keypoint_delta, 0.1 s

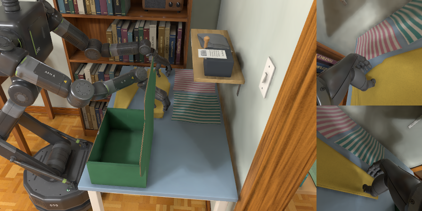R 20 837 1048, 2 100 0, 99 -2 -11, 36, tips 15 21 124, 21 72 125, 4 72 125, -12 73 122, -28 75 109. L 45 838 1364, 3 100 0, -98 3 -20, 35, tips 15 -22 124, 21 -72 125, 4 -72 125, -12 -73 122, -28 -75 109. Base. Camera 1623, 1 62 78, 100 -1 0

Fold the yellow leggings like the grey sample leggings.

R500503500496501500505500499t500499500i500500500m500500500r500501500l500500500 L500503500496499499505499500t500501500i500500500m500500500r500500500l500500500 B500500500
